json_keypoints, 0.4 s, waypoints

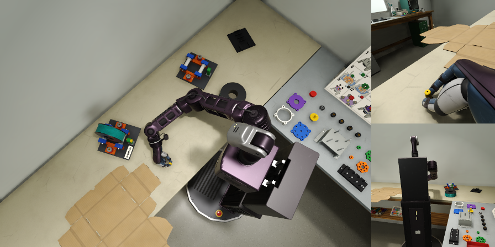R 323 113 20, -73 -6 -68, -9 100 0, 0, tips 13 30 104, 13 48 105, 6 37 62, -8 34 55, -18 33 49. Base. Camera 150 225 1305, 15 -25 -96, -86 -50 -1
{"arm": {"points": [409.9, 120.6, 101.8, 323.4, 103.0, 19.9, 321.7, 123.0, 19.9], "thumb": [12.9, 29.9, 104.2], "index": [13.4, 47.8, 105.2], "middle": [5.6, 36.7, 61.6], "ring": [-8.4, 33.6, 54.9], "little": [-17.9, 32.9, 49.2]}, "base": [0.0, 0.0, 0.000]}

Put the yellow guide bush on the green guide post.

{"arm": {"points": [410.3, 120.9, 102.2, 324.0, 103.4, 20.0, 322.3, 123.3, 19.9], "thumb": [13.8, 41.0, 100.2], "index": [15.2, 37.3, 101.0], "middle": [5.6, 36.8, 57.3], "ring": [-8.3, 33.5, 51.4], "little": [-16.6, 32.6, 46.1]}}
